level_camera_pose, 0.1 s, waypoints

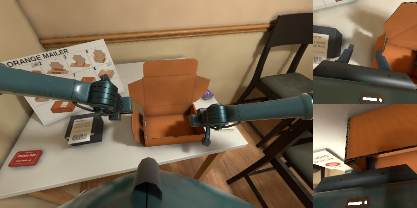R 181 505 374, -5 86 51, -100 0 -10, 9. L -139 396 343, -6 86 50, 99 0 11, 65. Base. Head -3 46. Camera 527, 0 71 70, 100 0 0
R545626344495586551400500490009 L465599336494586550599500511065 B500500500 E500500

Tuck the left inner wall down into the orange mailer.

R546628344495585553400500491008 L480604338495584553599499511071 B501500500 E502500
